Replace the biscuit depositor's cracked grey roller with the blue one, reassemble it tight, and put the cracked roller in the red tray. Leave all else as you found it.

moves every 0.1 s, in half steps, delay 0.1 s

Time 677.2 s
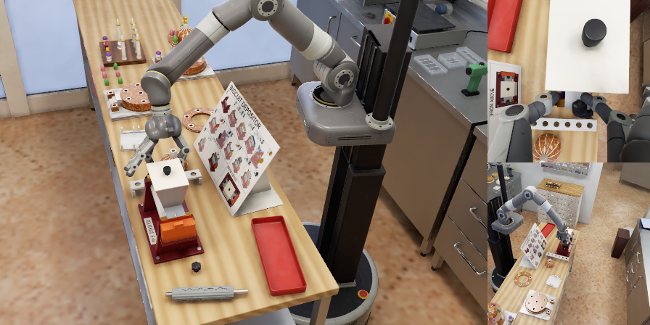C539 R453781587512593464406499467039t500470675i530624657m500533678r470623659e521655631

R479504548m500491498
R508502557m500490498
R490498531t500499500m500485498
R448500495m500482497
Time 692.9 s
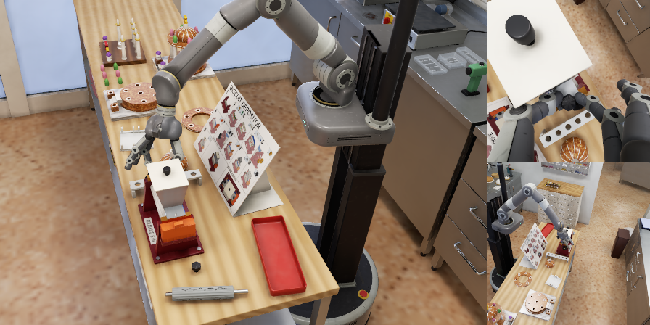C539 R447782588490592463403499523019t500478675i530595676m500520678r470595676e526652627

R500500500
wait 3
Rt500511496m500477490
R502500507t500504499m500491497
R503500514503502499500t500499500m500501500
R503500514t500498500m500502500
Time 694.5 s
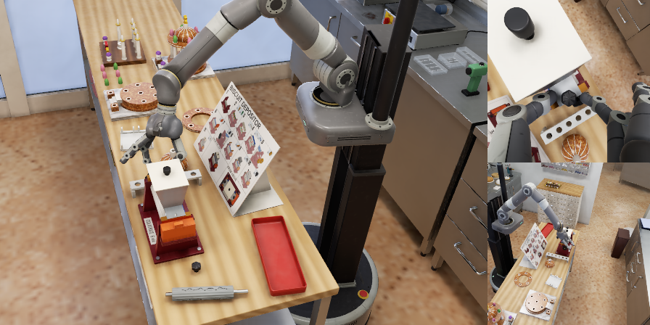C539 R447782590490593464403500524042t500466675i530615665m500531678r470617663e526652627

R496502500500432500500t500501500r500504497
R491500501501418498500i500503498
R494500500501414498500r500501499
R496500499500414500500
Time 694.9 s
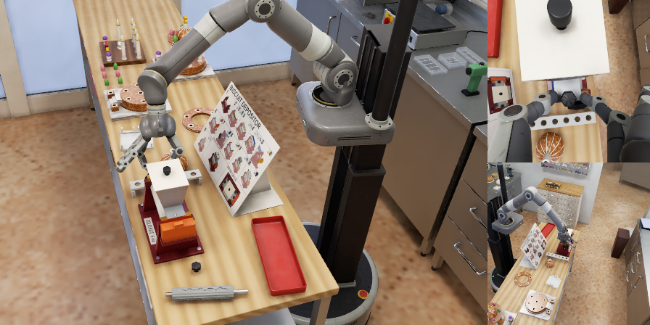C539 R447782589510593464404500473041t500467676i530625657m500531678r470625657e519657630

R497500497499420497500
R496500499501450498500
R497500501500484500500r500503497
R501498498500498500500r500503497
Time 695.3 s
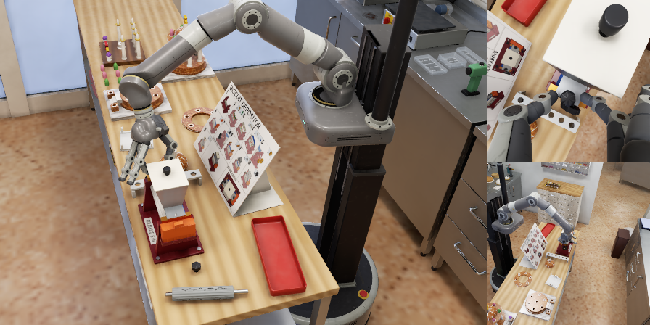C539 R446782589525593473427500432040t500468676i530624657m500531678r470620661e511667631

hold
Rr500503497
Rr500503497
Rr500503497
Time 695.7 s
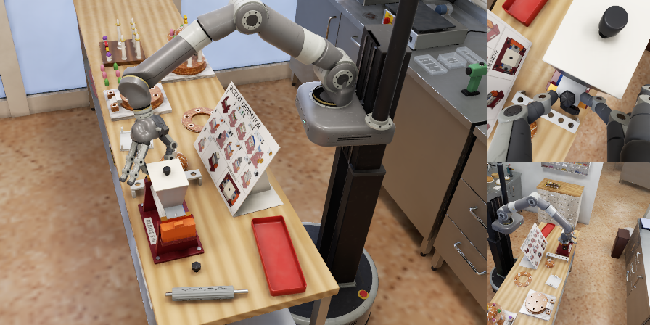C539 R446782589525593473427500432040t500468676i530624657m500531678r470619662e511667631

R501498503r500503497
R500500504r500503497
hold
Rr500505496
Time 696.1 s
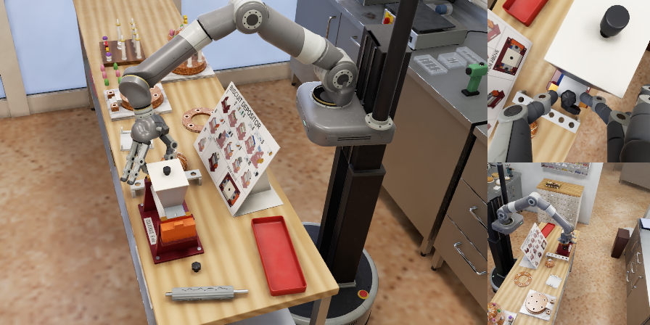C539 R447782590525593473427500432040t500468676i530624657m500531678r470616664e511667631

hold
Rr500505496
Rt500505500m500496500r500506495
R500498500
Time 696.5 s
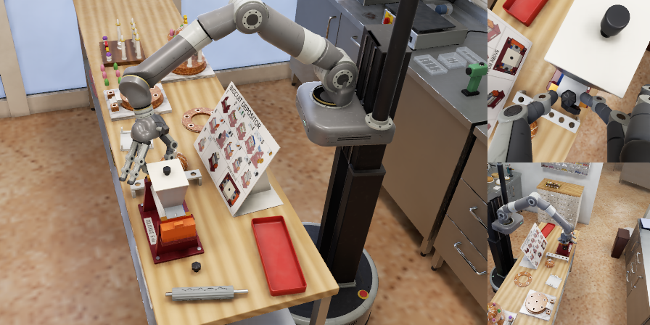C539 R447782590525593473427500432040t500468676i530624657m500531678r470620661e511667631

Rt500505500m500496500
Rt500505500m500496500
Rt500505500m500496500
Rt500505500m500496500
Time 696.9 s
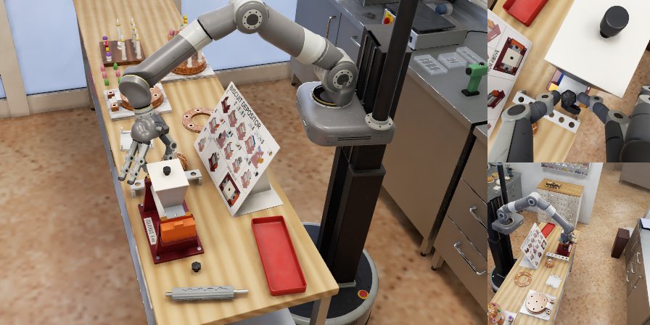C539 R447782590525593473427500432031t500473676i530624657m500527678r470623659e511667631

Rt500499500m500496501
Rt500503499m500498499
Rt500510496i500498502m500487495r500499501
Rt500518493i500494505m500477490r500495504
Rt500520492i500490508m500473489r500491507
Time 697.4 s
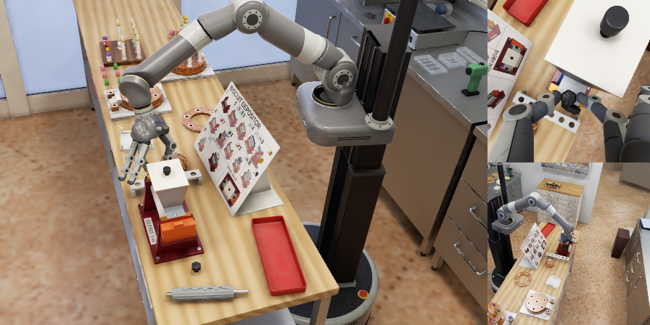C539 R447782590525593473427500432025t500475676i530623658m500523677r470622659e511667631

Rr500492507
R500500500500506500500t500519493i500492506r500492506
R501500503500522500500i500492505r500492505
R501498503500534500500i500492505r500492505
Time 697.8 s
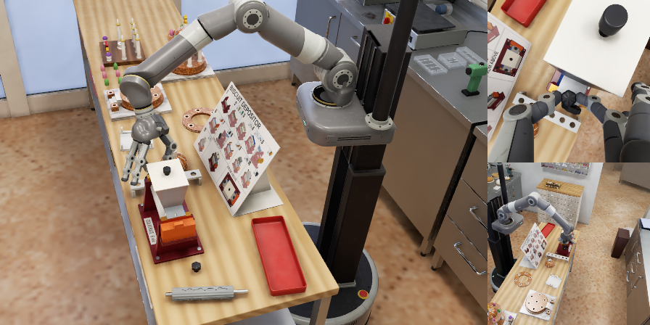C539 R447782590524593472424500435023t500476675i530613666m500522677r470612667e511667631

R502498501500536500500i500492505r500492505
R502500501500536500500i500492505r500492505
R502500501500538500500i500492505e522478493
R502498501500538500500
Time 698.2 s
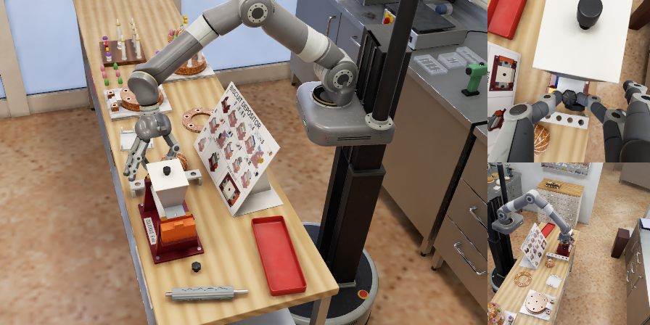C539 R447782590516593466409500458022t500477675i530603673m500523677r470602673e514662632

R503500499500538500500
R501500498500534500500
R500500500500524500500
R500500500500516500500
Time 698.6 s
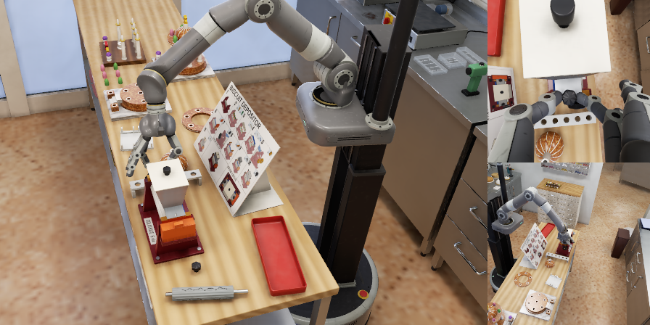C539 R447782590507593463402500482023t500477675i530599675m500523678r470600675e519658631

R498500499500494500500
hold
Rt500517494i500500499m500472488
hold
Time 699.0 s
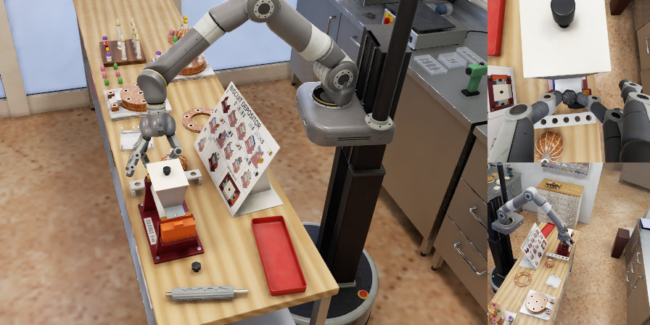C539 R447782590507593463402500480023t500477675i530599675m500523678r470600675e519658631

Ri500499500
Rt500510497m500484494
Rt500501500i500500501m500498500
R500498500t500499500m500501500
Rt500498500m500503500
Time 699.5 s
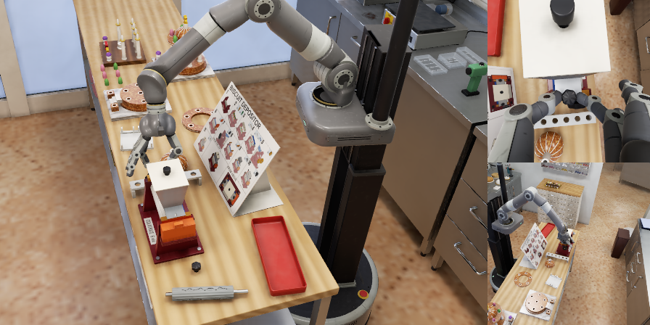C539 R447782590507593463402500480025t500476676i530599675m500524678r470600675e519658631

R501498498t500497499m500503499
R501496498t500493500i500506496m500507500r500506497
R500488500t500491500i500516490m500506500r500514491
R499476502t500494500i500518488r500517488
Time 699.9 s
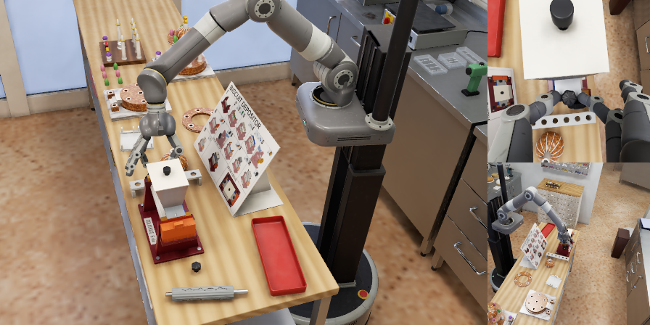C539 R447781590507593463402500481035t500471675i530601674m500529678r470604673e519657631

R500460500t500497500i500517487r500513490
R500442500502500501500i500512491r500511491
R501426498504500500500i500508493r500508494
R503410499506498500500r500506495
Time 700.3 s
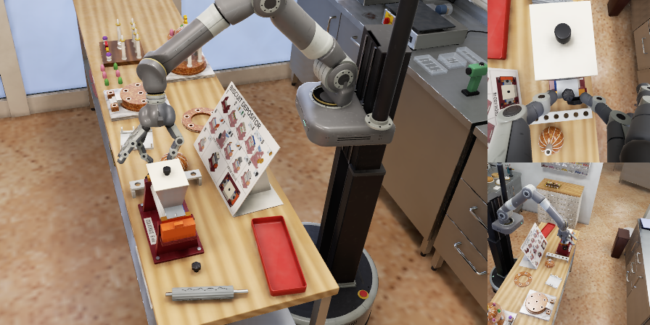C539 R447770590507593464402500481042t500467675i530622659m500532678r470620661e523653632

R504410489510498502500i500502498
R514426469514498503500
R524452443516498502500
R536478419518496503500
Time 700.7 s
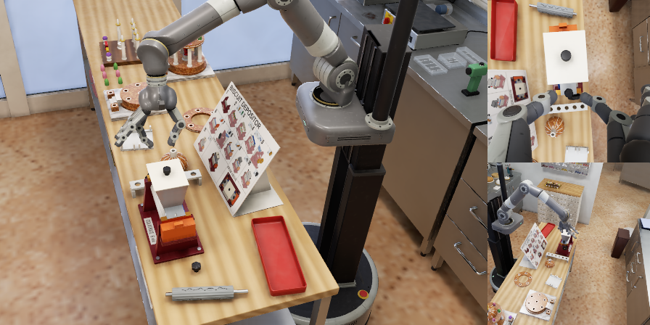C539 R449754587505595470402499480042t500467675i530624657m500532678r470624657e532647630

R543494405520496503500
R545500400519496505500
R545500400519496505500
R545500401519496505500
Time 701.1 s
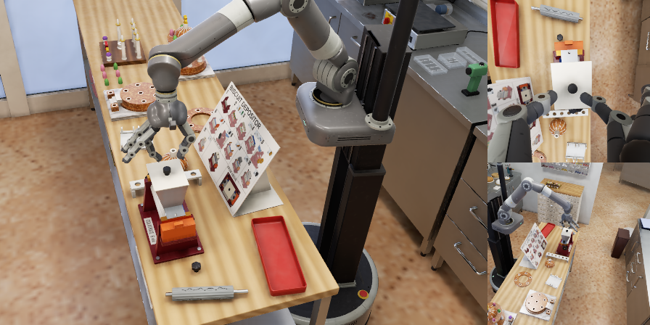C539 R459751565502599486403499477042t500467675i530625657m500532678r470625657e538646618

R546500402519496505500
R546502402519496505500
R545500401519496505500e521540423
R544502403519496505500
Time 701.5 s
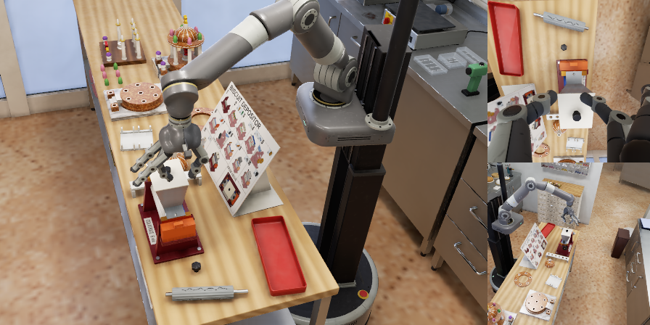C539 R469751543499600501403499475042t500467675i530625657m500532678r470625657e543652604

R542510409519496505500
R536524424518496505500
R526546444516498504500
R516570465514498503500
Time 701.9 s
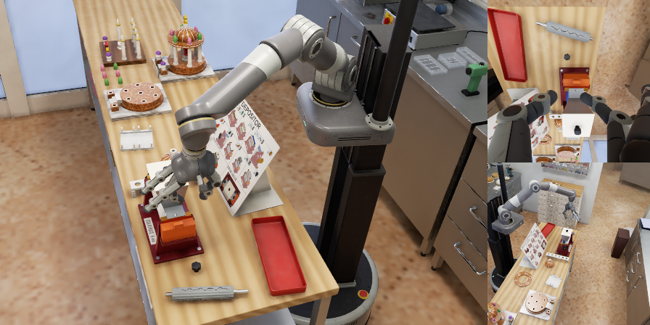C539 R477755525495599516404499472042t500467675i530625657m500532678r470625657e546664587

R507588481510498502500
R503598493507498503500
R502604501509498504500
R502606501509498504500
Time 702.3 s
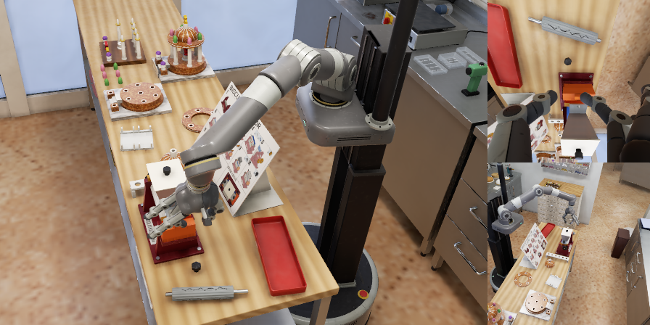C539 R479775521492597524404500471042t500467675i530625657m500532678r470625657e545677578

R500606500507498503500
R500606500507498503500
R500600500507498503500
R501590498507498503500
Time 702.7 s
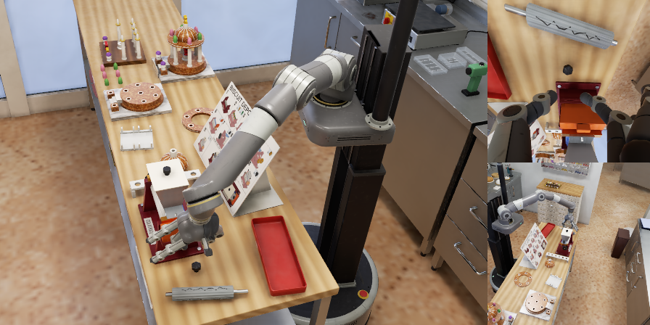C539 R479799522491594532405500470042t500467675i530625657m500532678r470625657e543692571

R501572498506498502500
R500550500504498501500
R499528502
R500514500
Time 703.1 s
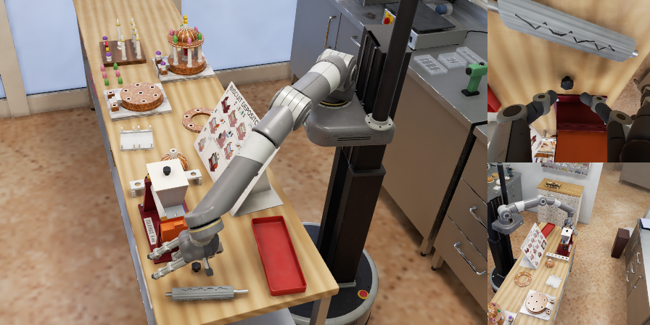C539 R479813521489593536405501469042t500467675i530625657m500532678r470625657e542707568

R502508501499500502500
hold
hold
hold
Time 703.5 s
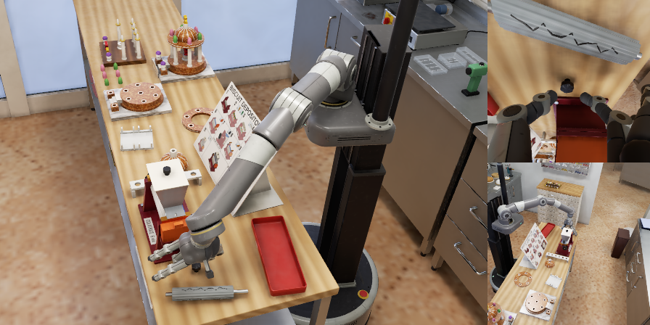C539 R479815521488593536405500469042t500467675i530625657m500532678r470625657e542708567

hold
R501514503500498500500
R502530505
R502534505500498500500
R501528503
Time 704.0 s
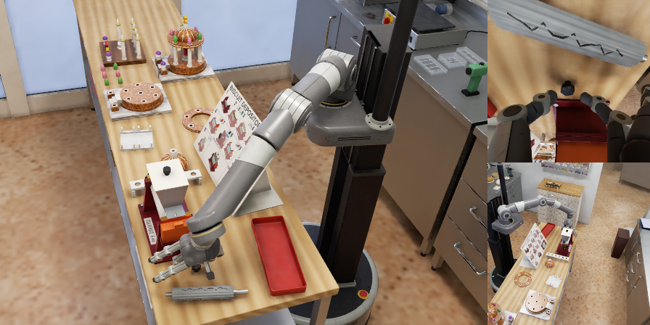C539 R480818522488593536405500468042t500467675i530625657m500532678r470625657e542710567

R500516500
hold
hold
hold
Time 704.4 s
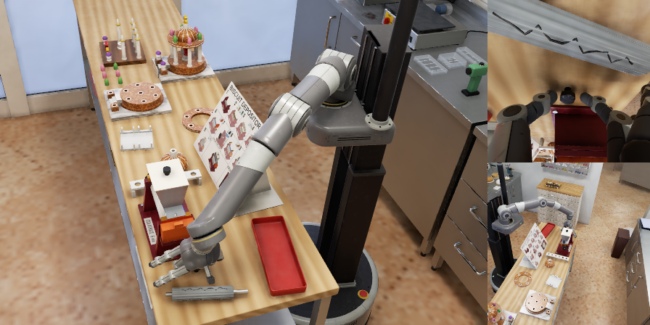C539 R480822522488593535405500467042t500467675i530625657m500532678r470625657e542712567

Rt500504500m500495500
hold
Rt500504500
Rt500504500m500495500
Rt500504500m500495500
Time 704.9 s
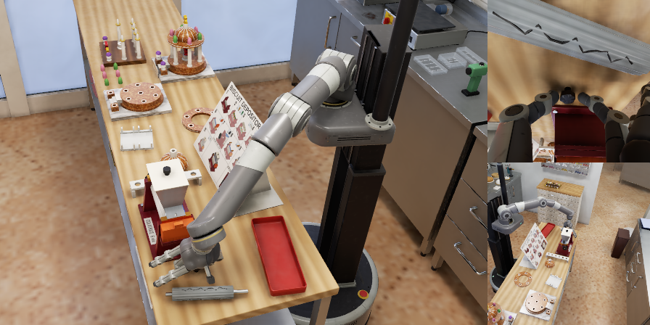C539 R480822522488593535405500467033t500470675i530625657m500527678r470625657e542712567

Rt500504500
Rt500504500m500495500
Rt500499500m500499500
Rt500503499i500498502m500492497r500498502
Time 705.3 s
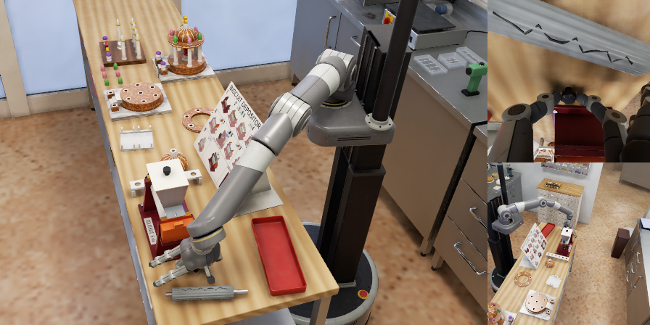C539 R480822522488593535405500467026t500474676i530625657m500523678r470625657e542712567

Rt500509497i500494505m500485494r500493506
Rt500513495i500493506m500480492
Rt500513496i500492506m500482494r500492506
R502490501i500492506m500482493r500492506
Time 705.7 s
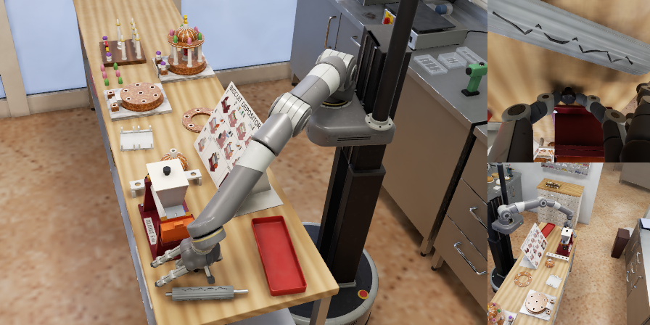C539 R480822522488593535405500467023t500474675i530619662m500521677r470619662e542712567

R500472500i500492506r500492506
R500448500500498500500i500492505r500492505
R499428502500494500500i500492505r500492505
R500412500500488500500i500492505r500492505
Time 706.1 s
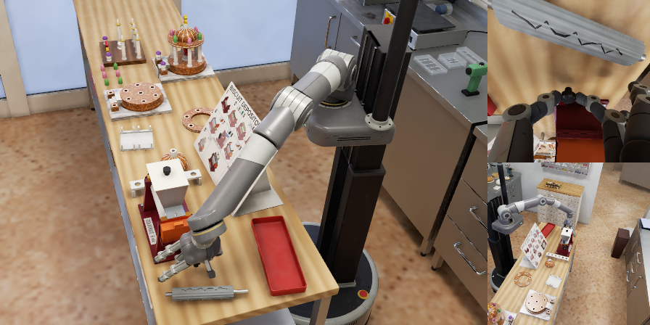C539 R480814522487593535406500466023t500475675i530609669m500521677r470609669e543707567

R502402501501484498500i500492505r500492505
R502396501501482498500i500492504r500493504
R502396501502482501500i500493504
R499398504502482501500
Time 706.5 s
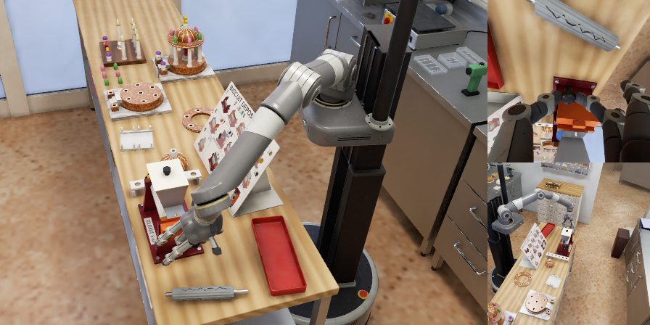C539 R479792522483593533411500454023t500475675i530599674m500521677r470600674e546690570

R495404507503480499500i500496502r500498501
R482424523503478499500
R465454546500472500500
R449478564500468500500
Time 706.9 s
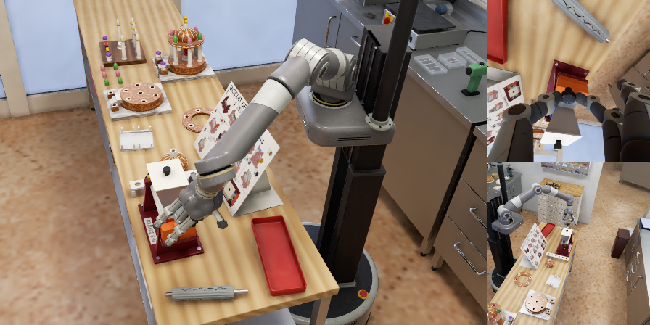C539 R477773526477593530420500440023t500475675i530595677m500521677r470598675e550675576

R443492575502468501500
R449506564502472501500
R466522543500480500500
R482530523500490500500
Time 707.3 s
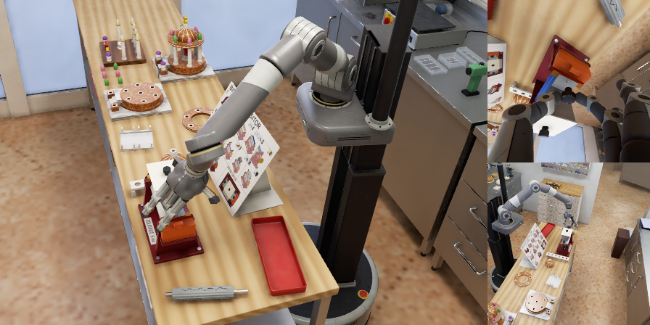C539 R465773540471593524436500423023t500475675i530594677m500521677r470598675e547665586

R495526509
R500520500500500500500
R500514500
R499508502
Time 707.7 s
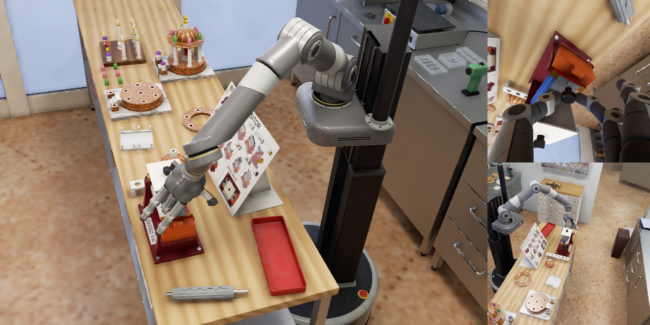C539 R464778541471593523438501421023t500475675i530594677m500521677r470598675e545665586

hold
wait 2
R500500500
R502502501497500501500
R502502501
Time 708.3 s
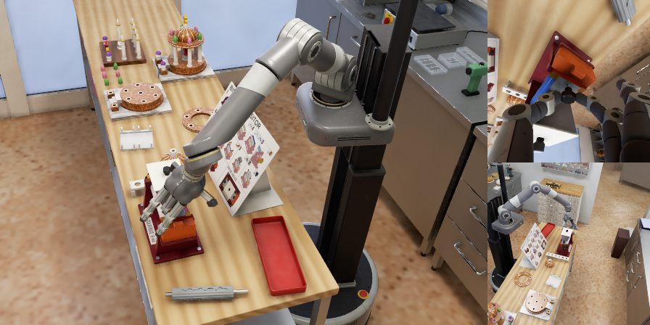C539 R464779542471593523438500421023t500475675i530594677m500521677r470598675e545666586

R500502500
R499506502
R499508502
R500506500
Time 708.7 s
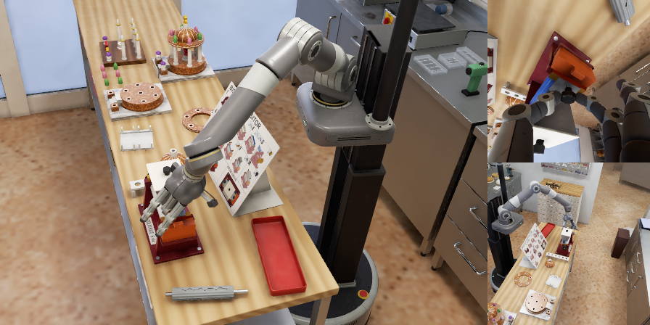C539 R464780542470593522438499421023t500475675i530594677m500521677r470598675e545666586

R500506500
hold
hold
R500500500500528500500
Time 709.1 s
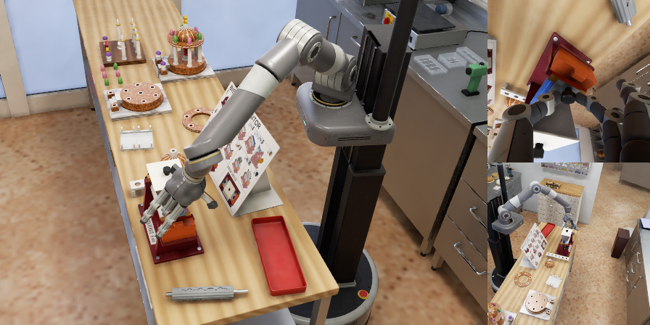C539 R464781542470593522438499421023t500475675i530594677m500521677r470598675e545666586

R498500499500556500500
R496500499501564498500
R496500499500564500500
R496500500500566500500
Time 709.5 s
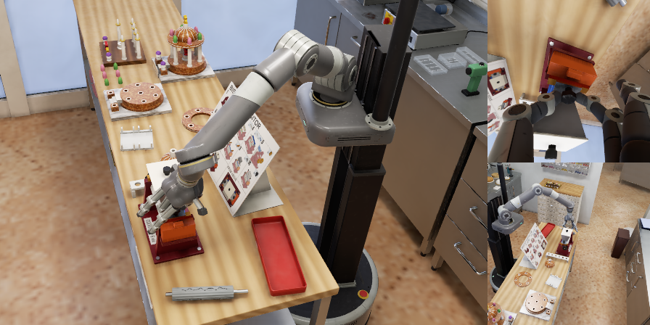C539 R464781541480593531416500446023t500475675i530594677m500521677r470598676e542674581

R496500500500564500500
R496502500500564500500
R496500500500560500500
R497498501498536499500
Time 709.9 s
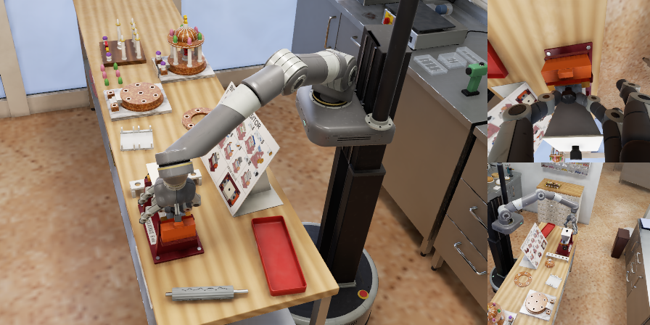C539 R463781541497593537400499494023t500475675i530594677m500521677r470598676e536687578

R499496502
R500494500500500500500
R500494500
hold
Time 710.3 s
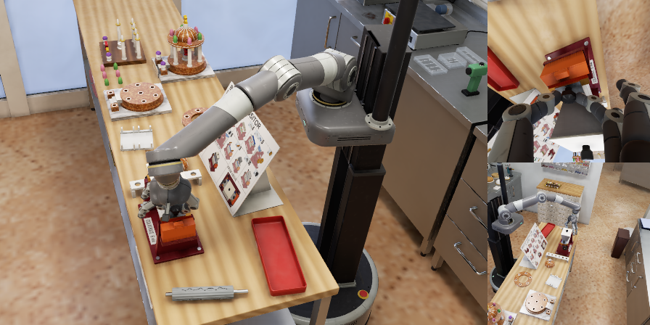C539 R463781541503593537401499511023t500475675i530594677m500521677r470598676e533690579

hold
Rt500509497m500486496r500499500
R500498500t500503499m500495499
Rt500499500m500501500r500501500
R502500501500498500500t500498500m500502500r500501500
R502500501501486498500t500497500m500503500
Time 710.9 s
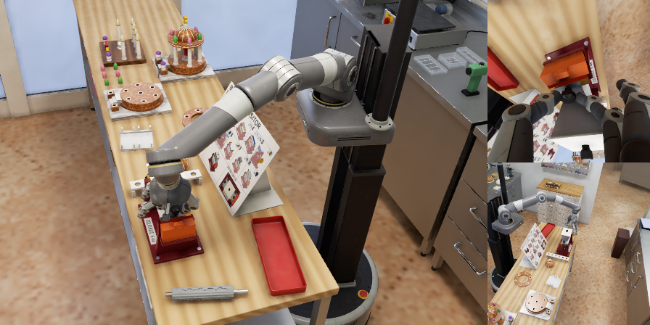C539 R463781541503593537401499510025t500474676i530594677m500522678r470597676e533690578

R502500501501470498500t500496500m500504500
R502502501500448500500t500495500i500515492m500506500r500513492
R502500505502436501500i500519489r500520487
R498498523502456501500i500519489r500520487
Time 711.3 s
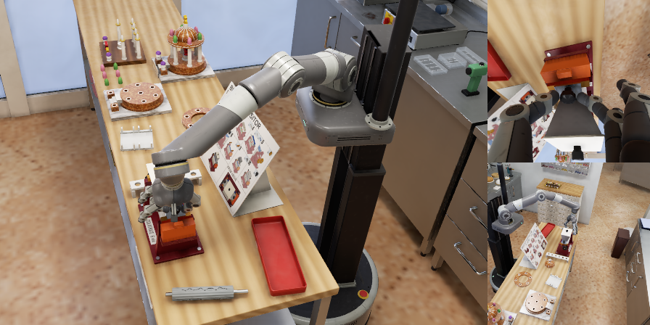C539 R463781541495593537401500486034t500470676i530597675m500527678r470600674e536685579

R485500533i500516489m500502500r500514489
R456500513i500511491r500508493
R443500480i500507494r500504496
R484502470500500500500i500505496r500503497
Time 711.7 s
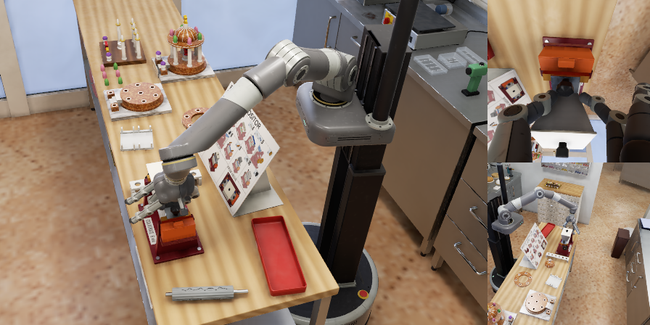C539 R458781545488593535405500467039t500467676i530620661m500530678r470619662e537681581

R528502466r500506495
R523504447t500509499r500503497
R497502437t500510499r500505496
R509502465t500515498r500504497
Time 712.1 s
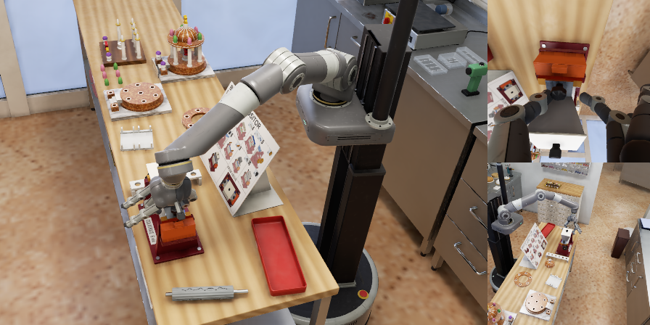C539 R458781542488593536406501466048t500459677i530624658m500530678r470620661e535687578

R543500504t500518497
R575494529t500513497
R576496536t500503499e557422509
R525500529t500497501
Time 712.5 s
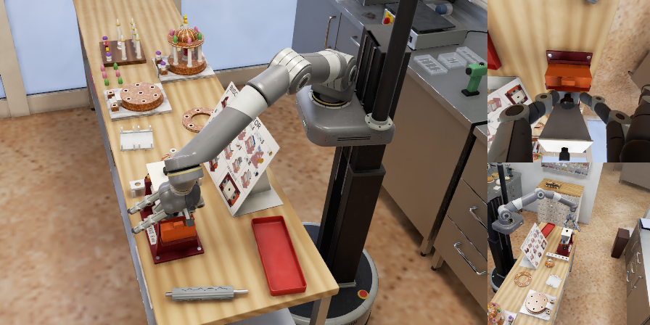C539 R465781536488593536406500467037t500470675i530625657m500530678r470624657e541681578

R472504528t500494501
R478504545m500489498
R509502555m500489499
R495500530m500486498
